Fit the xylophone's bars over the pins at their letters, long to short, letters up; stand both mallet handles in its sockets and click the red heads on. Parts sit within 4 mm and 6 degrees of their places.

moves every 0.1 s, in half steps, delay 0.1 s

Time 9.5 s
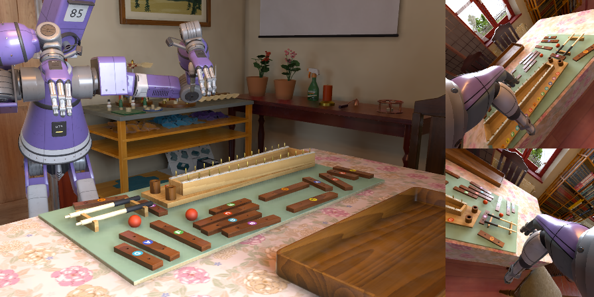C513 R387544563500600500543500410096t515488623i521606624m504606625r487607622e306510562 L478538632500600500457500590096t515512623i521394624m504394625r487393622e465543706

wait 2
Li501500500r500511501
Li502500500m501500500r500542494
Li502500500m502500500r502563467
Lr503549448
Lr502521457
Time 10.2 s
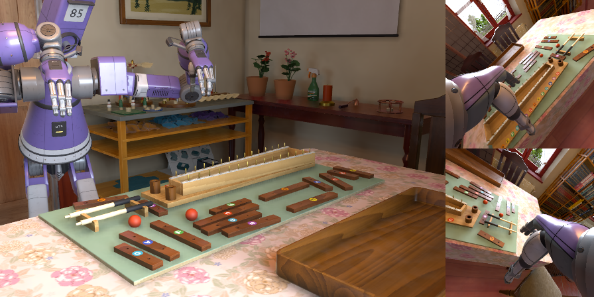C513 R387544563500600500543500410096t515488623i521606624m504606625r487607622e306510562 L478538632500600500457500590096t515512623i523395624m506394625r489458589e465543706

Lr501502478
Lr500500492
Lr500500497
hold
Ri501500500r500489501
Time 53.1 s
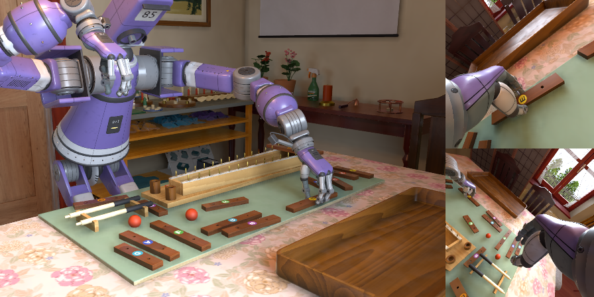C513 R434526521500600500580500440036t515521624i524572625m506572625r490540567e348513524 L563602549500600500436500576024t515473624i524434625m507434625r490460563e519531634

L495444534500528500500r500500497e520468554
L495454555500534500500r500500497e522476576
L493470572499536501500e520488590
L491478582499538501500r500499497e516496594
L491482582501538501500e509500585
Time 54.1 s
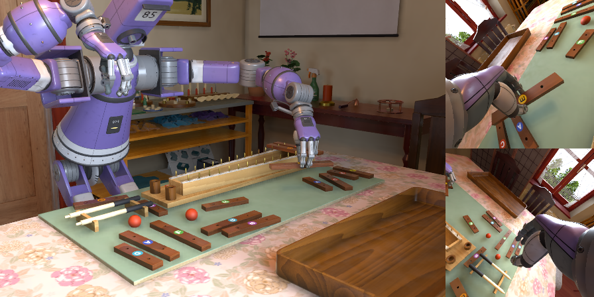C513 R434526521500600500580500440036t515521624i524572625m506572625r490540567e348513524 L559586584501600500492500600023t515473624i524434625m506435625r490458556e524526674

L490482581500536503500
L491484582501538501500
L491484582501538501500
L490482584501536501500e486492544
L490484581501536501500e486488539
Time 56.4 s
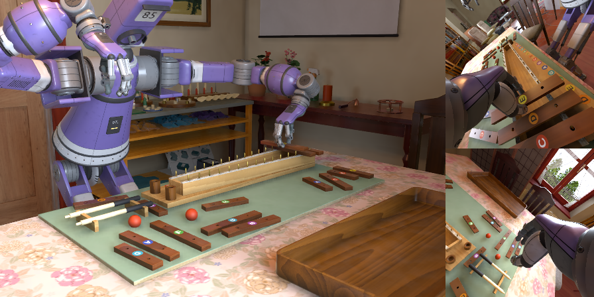C513 R434526521500600500580500440036t515521624i524572625m506572625r490540567e349513524 L553585637500600500573500569023t515473624i524435626m506435625r490457556e517527695

L501508501
L500510500
L500512500
L500510500
L500506500
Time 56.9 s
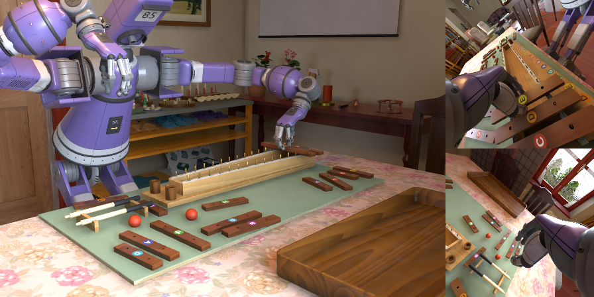C513 R434526521500600500580500440036t515521624i524572625m506572625r490540567e349513524 L553587638498600501573500569023t515473624i524435626m506435625r490457556e518528695

hold
hold
Lt501489497m500505499
Lt500495499i500502500m500502500
L500502500t500501500i500499500m500500499
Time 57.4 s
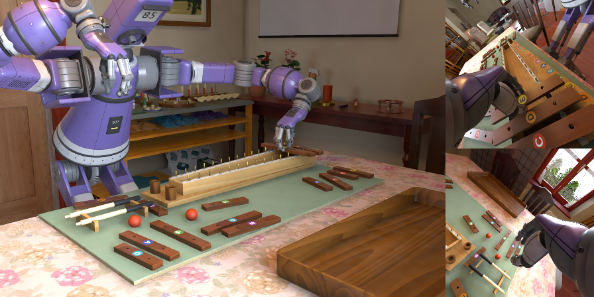C513 R434526521500600500580500440036t515521624i524572625m506572625r490540567e349513524 L553588638498600501573500569024t515473624i524434626m506434626r490457556e518528695

Lm500499499
Lt500502500i500499500m500499500
Lt500502500i500498500m500498500
Lt500504500i500497500m500497500
Lt500505500i500497500m500497500
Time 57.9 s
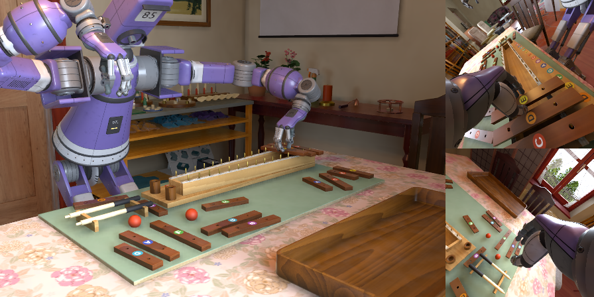C513 R434526521500600500580500440036t515521624i524572625m506572625r490540567e349513524 L553588638498600501573500569028t515474624i524431626m506431625r490457556e518528695

Lt500506500
L501498501t500506501
L501484501t500507501
L501466501
L500446500t500502500r500501502
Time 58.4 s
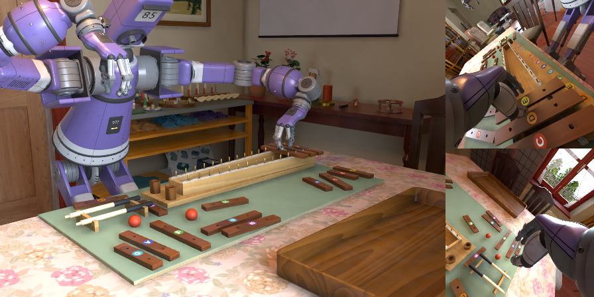C513 R434526521500600500580500440036t515521624i524572625m506572625r490540567e349513524 L553584638499600501573500569037t515481625i524429626m506429625r490457556e517527695

L497438500t500498500r500501505
L500446500t500497500r500501505
L500464500501500501500t500497500r500501505
L500482500r500501505
Lr500501504
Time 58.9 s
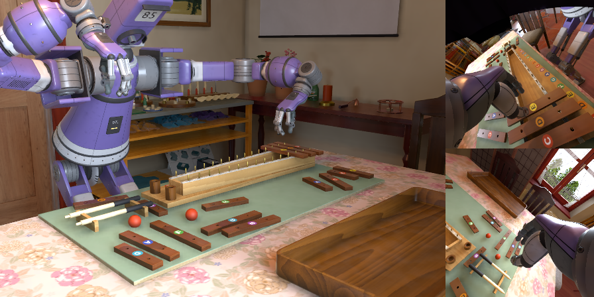C513 R434526521500600500580500440036t515521624i524572625m506572625r490540567e349513524 L553573638498600501573500569034t515478625i524429626m506429625r490459563e517525696

Lr500501503
hold
B500500501
B501500509
B504499524
B507498541
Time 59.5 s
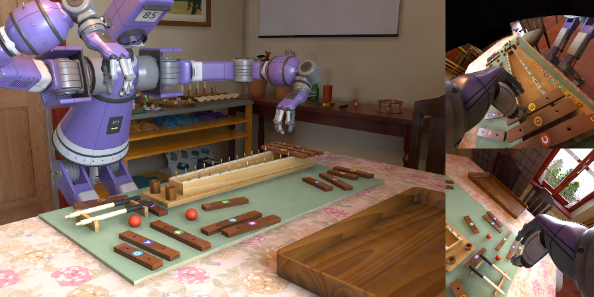C513 R438526522500600500582500443036t515521624i524572625m506572625r490540567e353513522 L553573642498600501571500571034t515478625i524429626m506429625r490460566e516525699

B509498555
B510498563
B510498565
L500500500 B510498565
B509498557
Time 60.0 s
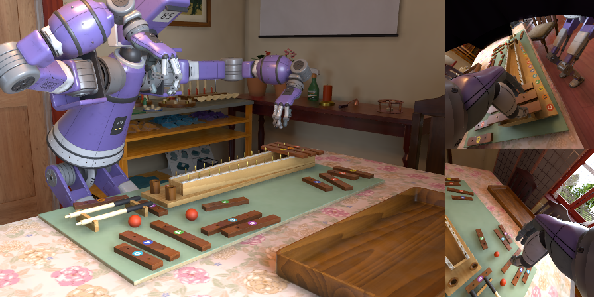C513 R468526530500600500593500463036t515521624i524572625m506572625r490540567e385513511 L553573674498600501552500585034t515478625i524429626m506429625r490460566e503525720

B507498543
B504499528
B502500513
hold
hold
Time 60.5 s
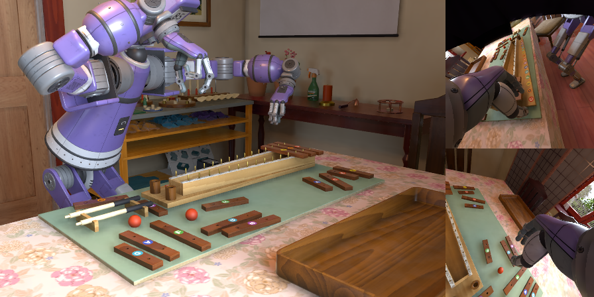C513 R480526536500600500596500472036t515521624i524572625m506572625r490540567e399513508 L550573686498600501544501590034t515478625i524429626m506429625r490460566e497525728

hold
hold
hold
R501498497517504498500
R499498494536508495500
R497500486557516494500
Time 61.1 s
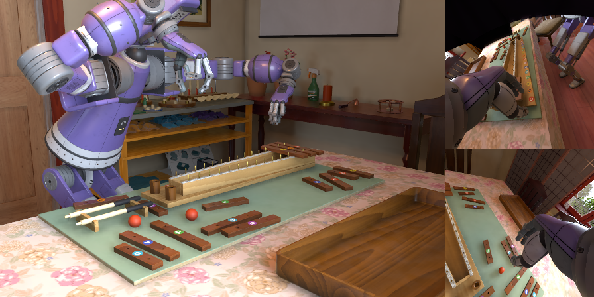C513 R479526535501600509595502470036t515521624i524572625m506572625r490540567e396515508 L551573686498600501544500590034t515478625i524429626m506429625r490460566e497525728

R496504482573522495500
R496510479582526495500
R495518478585528495500
R495524476586532497500
R493528477583536501500
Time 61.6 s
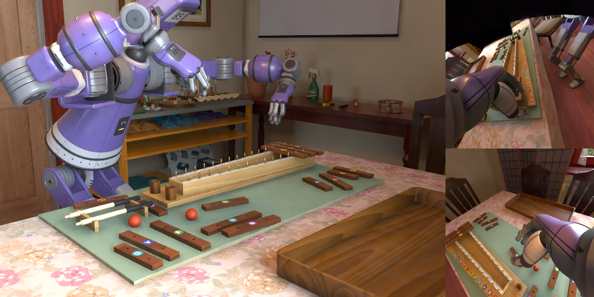C513 R479528533514570570587524458036t515521624i524572625m506572625r490540567e381522510 L551573686498600501544500590034t515478625i524429626m506429625r490460566e497525728

R493536477585540504500
R493540477583540505500
R490544476581542509500
R491546478578544512500
R491550478579546514500
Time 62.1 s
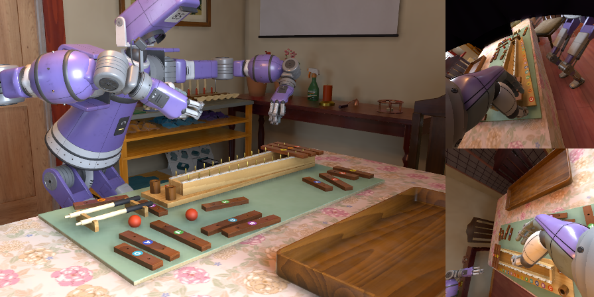C513 R478536527546505589568562462036t515521624i524572625m506572625r490540567e365523515 L551573686498600501544500590034t515478625i524429626m506429625r490460566e497525728

R489552479575546516500e462498519
R489554479576550518500e462502519
R491554478575550520500
R491554478572550522500
R491560478572552524500
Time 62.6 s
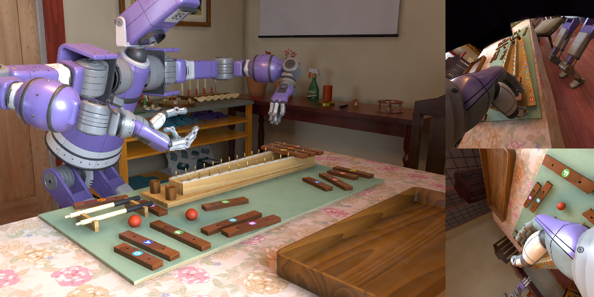C513 R477549519582464546544590492036t515521624i524572625m506572625r490540567e357522520 L550573686498600501544500590034t515478625i524429626m506429625r490460566e497525728

R493558477570552523500
R494558474567552527500
R495560473569554530500
R496562470567556531500
R498562470564554533500
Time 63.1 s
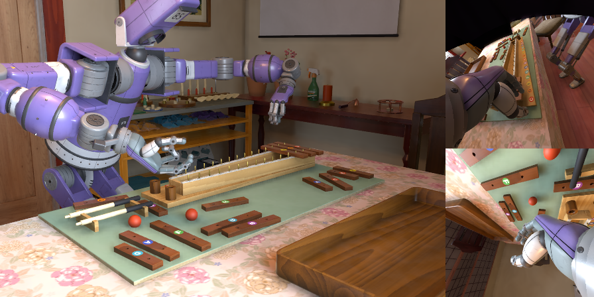C513 R476565509595479478527589535036t515521624i524572625m506572625r490540567e357521520 L550573686498600501544500590034t515478625i524429626m506429625r490460566e497525728

R499564467565554537500
R499564467566554538500e540508478
R501560466566554538500
R503554470569552539500
R504550471569552539500
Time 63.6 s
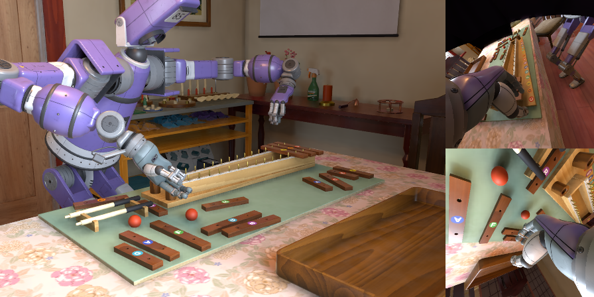C513 R475584498570536439528565570036t515521624i524572625m506572625r490540567e368525514 L550573686498600501544500590034t515478625i524429626m506429625r490460566e497525728

R504542473569552539500
R505538475570550537500
R506532477572550536500
R505526479570548532500
R504520482567546527500
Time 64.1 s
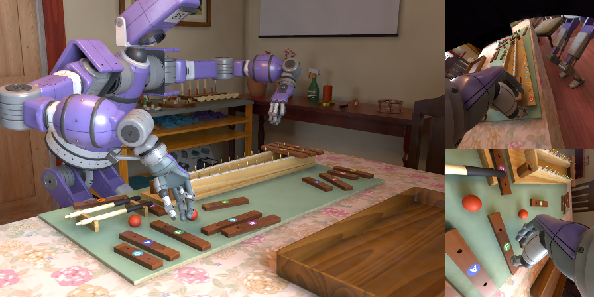C513 R474596492522589460549525583036t515521624i524572625m506572625r490540567e387539510 L550573686498600501544500590034t515478625i524429626m506429625r490460566e497525728

R504514485559540524500e564524499
R502510490545530518500
R501506493530520510500
R500504496513510504500
hold
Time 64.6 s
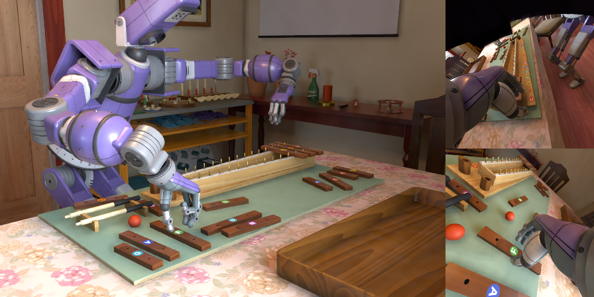C513 R474600491500600500570500572036t515521624i524572625m506572625r490540567e399544510 L551573686498600501544500590034t515478625i524429626m506429625r490460566e497525728

R499500498500502500500
hold
hold
hold
R499502498
R500506496
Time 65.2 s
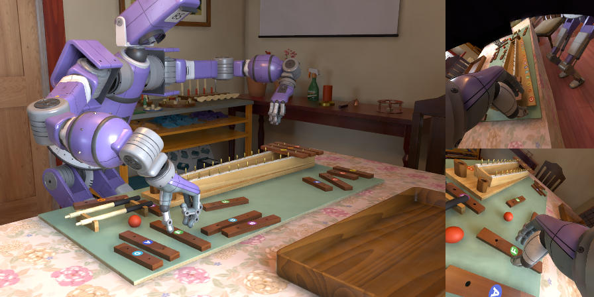C513 R474600491500600500571500571036t515521624i524572625m506572625r490540567e398544510 L551573686498600501544500590034t515478625i524429626m506429625r490460566e497525728

R502508495
R502510499
R500510500
R500512500
R500512500
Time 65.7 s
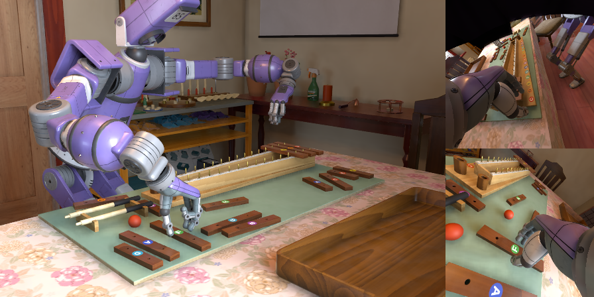C513 R474602490500600500571500571036t515521624i524572625m506572625r490540567e399545510 L551573686498600501544500590034t515478625i524429626m506429625r490460566e497525728

R500512500
R500510500
R500510500
R500510500
R500500500
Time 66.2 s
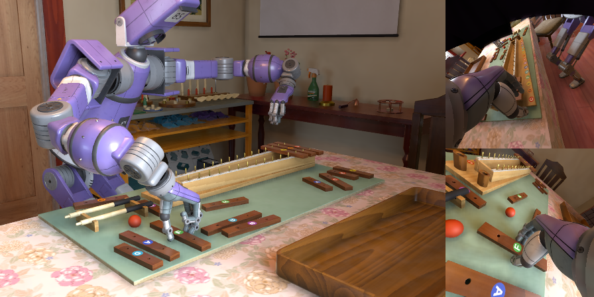C513 R474604490500600500571500571036t515521624i524572625m506572625r490540567e400546510 L550573686498600501544500590034t515478625i524429626m506429625r490460566e497525728

hold
hold
hold
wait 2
Rt500505500i500496500m500495500
hold
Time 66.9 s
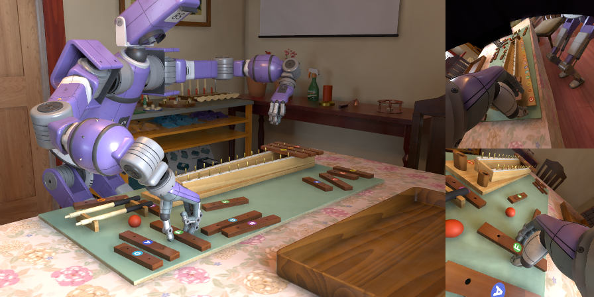C513 R474604490500600500571500571035t515521624i524572625m506571625r490540567e400546510 L550573686498600501544500590034t515478625i524429626m506429625r490460566e497525728

R499498498t500506500i500496500m500495500
Rt500505500i500496500m500495500
Rt500505500i500496500m500495500
Rt500500499i500496500m500500499
Rt500504499i500499500m500498499r500500499
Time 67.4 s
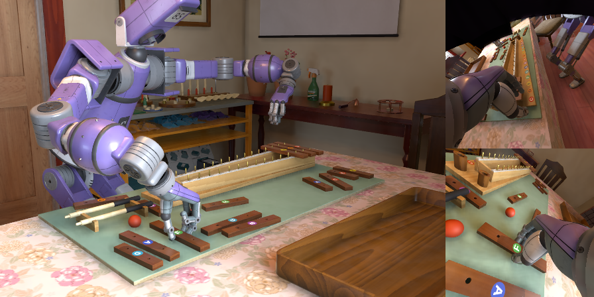C513 R474604490500600500570500571025t515526625i524566625m506566626r490540567e400546510 L550573686498600501544500590034t515478625i524429626m506429625r490460566e497525728

Rt500509498i500498499m500496498r500500498
Rt501513497i499497499m500494498r500500497
Rt501513497i499495499m500493498r500500497
Rr500500497
Rr500500497
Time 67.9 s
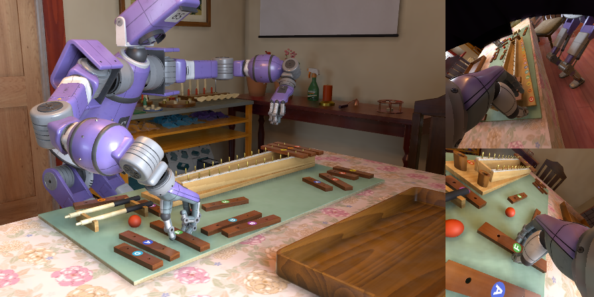C513 R474604490500600500571500571023t515527624i524566625m506566626r490540563e400546510 L551573686498600501544500590034t515478625i524429626m506429625r490460566e497525728

Rr500500497
Rr500500497
hold
R501492502r500501497
R501472502
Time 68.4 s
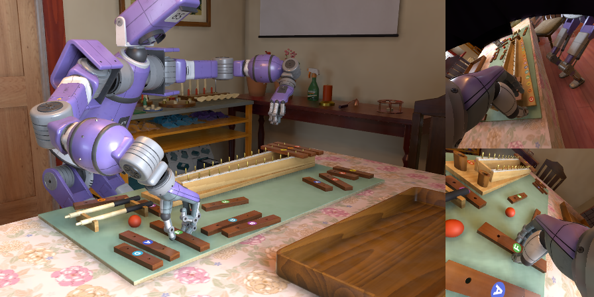C513 R474604490500600500571500571023t515527624i524566626m506566626r490541558e400546510 L551573686498600501544500590034t515478625i524429626m506429625r490460566e497525728

R505450506
R514430520r500501499
R530432543
R548454565
R560476580500502500500
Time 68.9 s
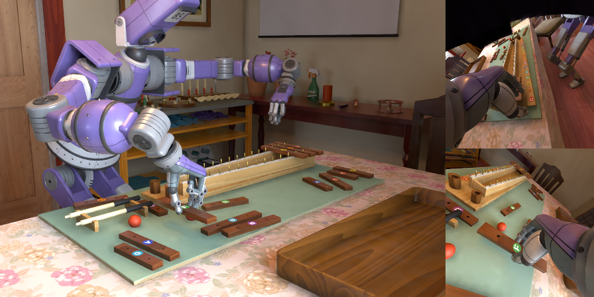C513 R481589499500600500571500571023t515527624i524566626m506566626r490542556e400542509 L550573686498600501544500590034t515478625i524429626m506429625r490460566e497525728

R566486588e532504502
R567492589e538504504
R566494592
R565494590
R566494592
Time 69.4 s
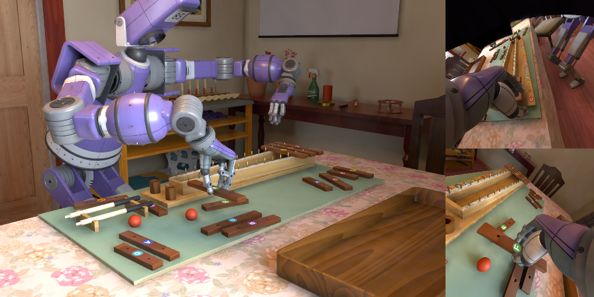C513 R499586523500600500571500570023t515527624i524566626m506566626r490542556e411544511 L550573686498600501544500590034t515478625i524429626m506429625r490460566e497525728

R563494589
R560494593500502500500
R558492594e562502520
R556492595e561500523
R553494597e564502529
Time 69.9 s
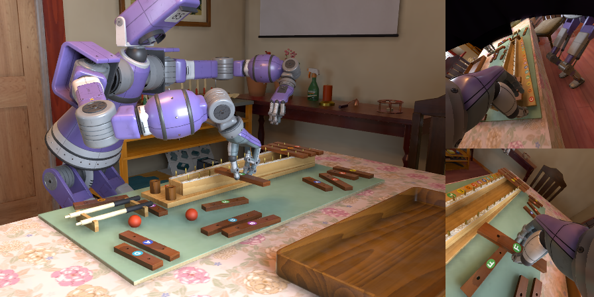C513 R515584549499600500572501570023t515527624i524566626m506566626r490542556e428546516 L551573686498600501544500590034t515478625i524429626m506429625r490460566e497525728

R551494597e564504533
R550492600e566502538
R548494599e564502542
R544494601502502499500e564500546
R541492600e560498548
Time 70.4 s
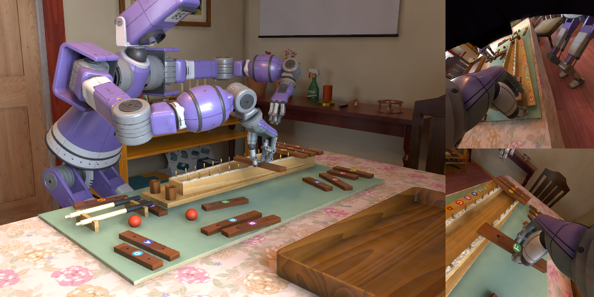C513 R528583576499600500572500569023t515527624i524566626m506566626r490542556e447546527 L551573686498600501544500590034t515478625i524429626m506429625r490460566e497525728

R538492602e561496554
R537494605499500498500e559494560
R536494607
R536494607
R535492601500502500500
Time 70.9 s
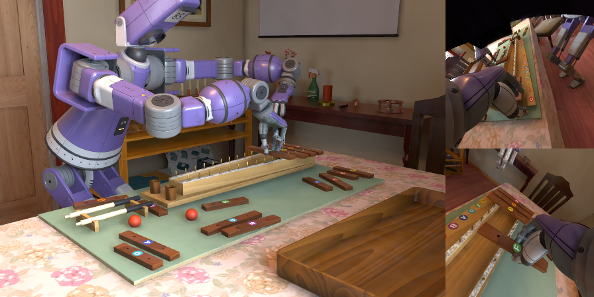C513 R538581604499600500572501569023t515527624i524566626m506566626r490542556e463545545 L551573686498600501544500590034t515478625i524429626m506429625r490460566e497525728

R535492605
R532496600e541478578
R530498590e534464568
R522506565e522466549
R512522537e512480528
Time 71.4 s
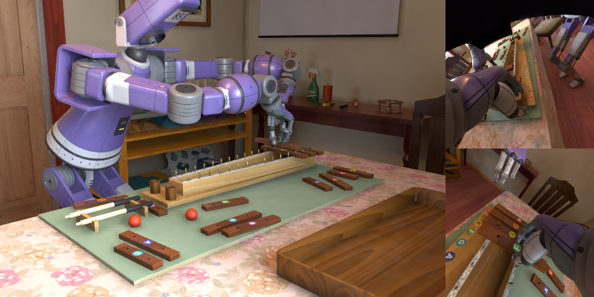C513 R547581629499600500573501568023t515527624i524566626m506566626r490542556e473538564 L551573686498600501544500590034t515478625i524429626m506429625r490460566e497525728

R504528513e501492506
Re502490499
R502504499
hold
hold
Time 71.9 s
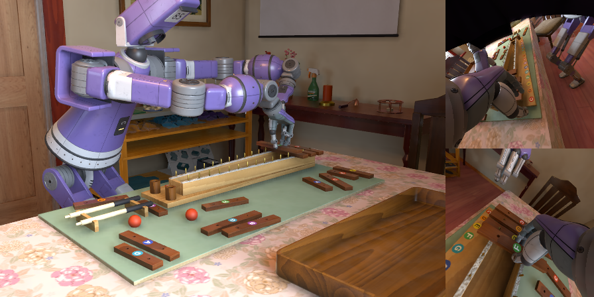C513 R547585631500600500573500568023t515527624i524566626m506566626r490542556e474536566 L551573686498600501544500590034t515478625i524429626m506429625r490460566e497525728

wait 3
R498500501
R493502504
R492502506
R494504505500498500500
R496508502
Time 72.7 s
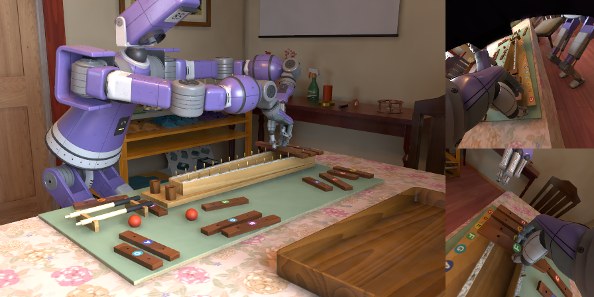C513 R546585632500600500573500569023t515527624i524566626m506566626r490542556e474537565 L550573686498600501544500590034t515478625i524429626m506429625r490460566e497525728

R500512500
R500512500
R500508500
R500504500
hold
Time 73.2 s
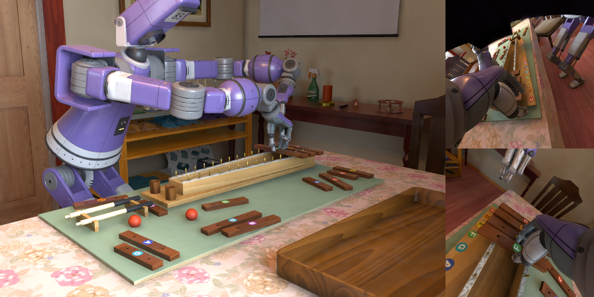C513 R546588631500600500572500569023t515527624i524566626m506566626r490542556e474538565 L551573686498600501544500590034t515478625i524429626m506429625r490460566e497525728

hold
R500500500t501509498m499495498r500501499
R500502500t500504499i500498499m500498499r500501500
Rt500499500i500501500m500501500r500499500
R500500500t500499500r500499501
Rt500499500i500502500m500502500
Rt500498500i500503500m500502500
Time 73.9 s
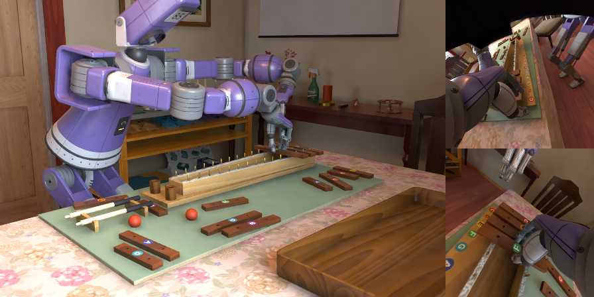C513 R546588632500600500572500569026t515525624i524567626m506567626r490542556e474538565 L550573686498600501544500590034t515478625i524429626m506429625r490460566e497525728

Rt500497500i500504500m500504500
hold
hold
R500482500500502500500t501500500i500501500m500501500
R499462498500504500500t500501500
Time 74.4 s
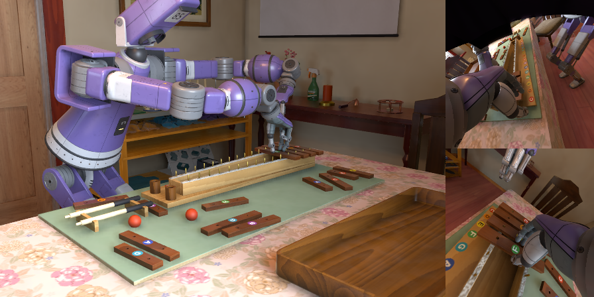C513 R546588631499600500572500569033t515523624i524571625m506571626r490542557e474538565 L550573686498600501544500590034t515478625i524429626m506429625r490460566e497525728

R495450485500512500500r500499503
R487452464500522500500r500499505
R479468437500530500500i500499500r500499506e478472433
R472492413500532500500r500499505e465482417 L500500496t500497500i500502500m500502500
R467506403500534500500r500499504 L498502483500504500500t501494499i500504499r500500499
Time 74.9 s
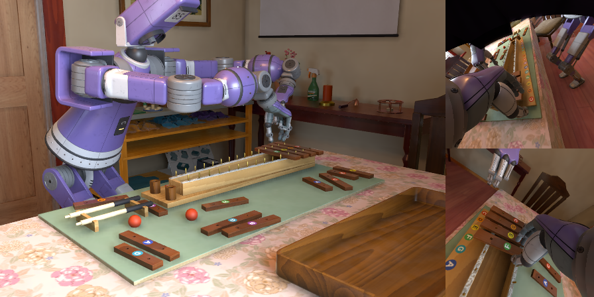C513 R542577621500600500584500554032t515524624i524570625m506571626r490541562e469531551 L551573686498600501544500590033t515478625i524429626m506429625r490460566e497525728

R466508401500536500500 L495504464502506499500t500498500i500502500r499500500
R467508403501536502500 L495506440502510499500r500500501
R466508401501536502500r500500501e448500432 L493508419501514497500i500499500r500500501
R465508399498536501500e446498437 L493510405501518497500
R466508401498536501500e448498446 L491510402501518497500
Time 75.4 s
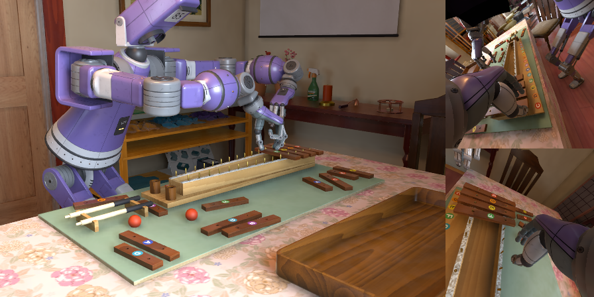C513 R533579594501600500597499523032t515524624i524570625m506571626r490540566e455532532 L549575671499600502552499585029t515475625i524432626m506431625r490460566e503526721

R467508403501536502500e446500451 L491510402501518497500
R469508402500534500500e443500453 L491510402501518497500
R467508398498536501500 L491510397501518497500
R466508401499536503500 L492512403501516497500
R466506401500536500500 L493514414501516497500e528500439
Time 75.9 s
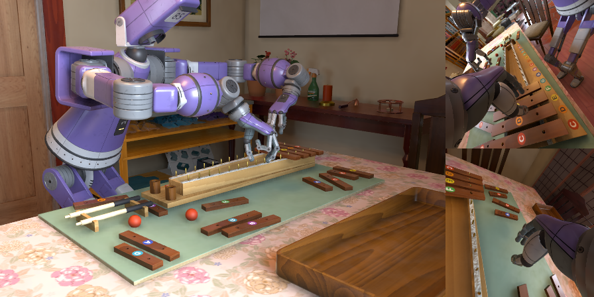C513 R524581567500600500599500489032t515524624i524570625m506571626r490540566e440532519 L547577643502600504566496575029t515475625i524431625m506431625r490460566e513527705

R466508401500536500500 L492518430501514497500
R467508403498536501500e450496476 L495522460499508498500
R466508401498536501500e452494479 L498528483499506498500
R466506401500536500500e447496480 L501520497
R466508401500536500500e452502484 L500508500
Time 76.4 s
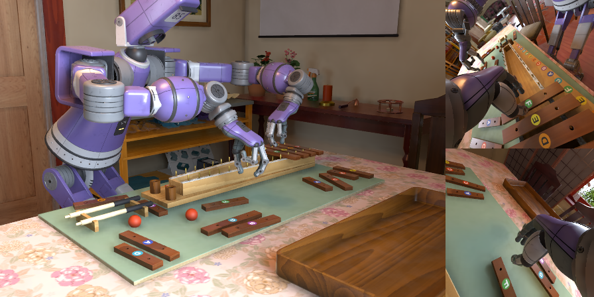C513 R515583540500600500590500457032t515524624i524570625m506571626r490540566e425532512 L546583631504600504573495568029t515475625i524431625m506431625r490460566e516529697

R467508398498536501500e455502487
R467508403498534501500e463496489
R470512414500532500500
R476514429500528500500
R484522454500520500500
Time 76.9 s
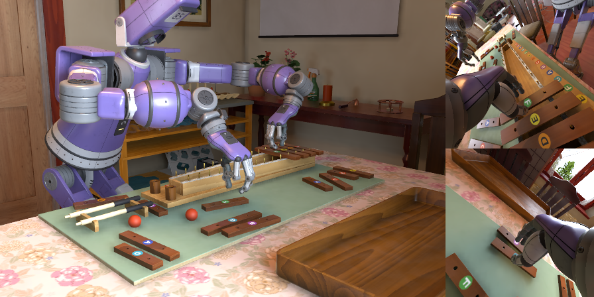C513 R506586514500600500572500430032t515524624i524570625m506571626r490540566e415532509 L546584631504600504573495568029t515475625i524431625m506431625r490460566e516529697

R493528481500512500500
R499520494498506501500
hold
R501502502
hold
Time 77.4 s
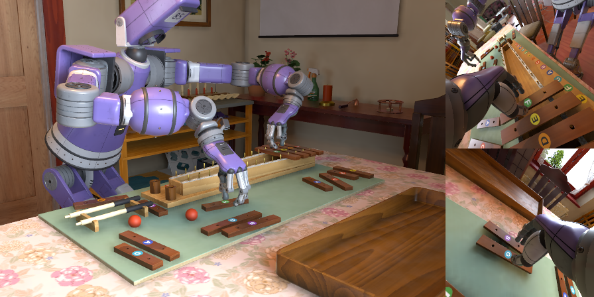C513 R504590510500600500566500425032t515524624i524570625m506571626r490540566e415534509 L546584631504600504573495568029t515475625i524431625m506431625r490460566e516529697

hold
hold
L500502500
L500508500
L500512500
L500512500
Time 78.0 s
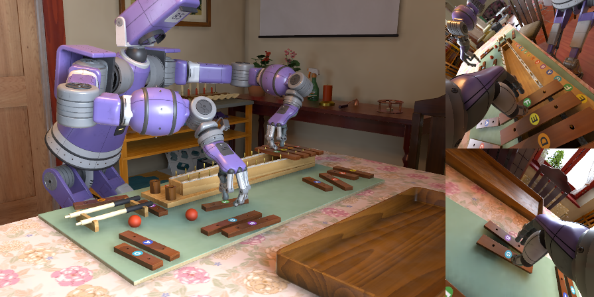C513 R505590510500600500566500425032t515524624i524570625m506571626r490540566e415534510 L546585631504600504573495568029t515475625i524431625m506431625r490460566e516530697

L501510502
L501510502
L500512500
L500512500
L500512500
